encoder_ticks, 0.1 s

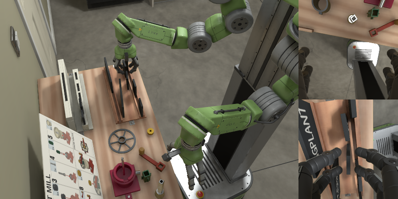R joints 26 -35 71 70 129 135 -62, 382 -348 974, 0 0 -100, -96 27 0, 22, tips 18 -19 146, 18 19 146, -18 19 147, -18 -19 146. L joints 3 -43 94 67 72 -162 159, 406 217 1085, 0 0 -100, 0 -100 0, 126, tips 18 74 147, 18 -74 147, -18 -74 147, -18 74 147. Torso joints 841. Base. Camera 711 542 2009, -27 -53 -80, -90 43 2
2349,1655,2854,2846,3519,3589,1347,22,18,-19,146,18,19,146,-18,19,147,-18,-19,146,2087,1553,3123,2806,2871,205,3856,126,18,74,147,18,-74,147,-18,-74,147,-18,74,147,841,0,0,2048

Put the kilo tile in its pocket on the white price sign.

2348,1659,2836,2850,3529,3573,1363,19,18,-17,146,18,17,146,-18,16,146,-18,-17,146,2087,1552,3124,2807,2871,205,3856,126,18,74,147,18,-74,147,-18,-74,147,-18,74,147,841,0,0,2048
